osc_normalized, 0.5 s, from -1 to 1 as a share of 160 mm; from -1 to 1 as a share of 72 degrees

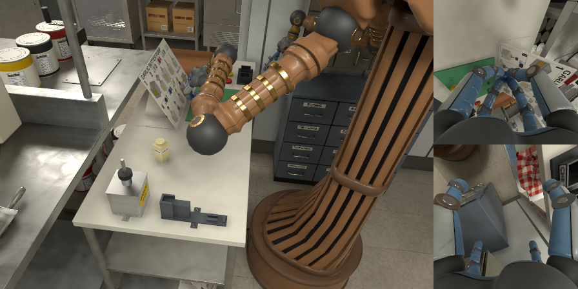R 459 -488 98, 10 1 -100, 73 -68 7, 195, tips 0 -110 179, 109 0 179, 0 109 179, -109 0 179. L 598 199 207, 56 -5 -83, 29 95 14, 18, tips 0 17 178, 18 0 178, 0 -20 178, -19 0 178. Base. Camera -80 1126 926, 39 -65 -65, -84 -54 4

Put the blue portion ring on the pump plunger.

[-0.001, 0.002, 0.001, 0.000, 0.000, 0.000, -1.00, 0.000, 0.000, 0.000, 0.000, 0.000, 0.000, 0.000, 0.000, 0.000, 0.000, 0.000, 0.000, -0.086, 0.717, 0.190, 0.098, 0.012, 0.029, 0.97, 0.000, 0.000, 0.000, 0.000, 0.000, 0.000, 0.000, 0.000, 0.000, 0.000, 0.000, 0.000, 0.000, 0.000, 0.000]
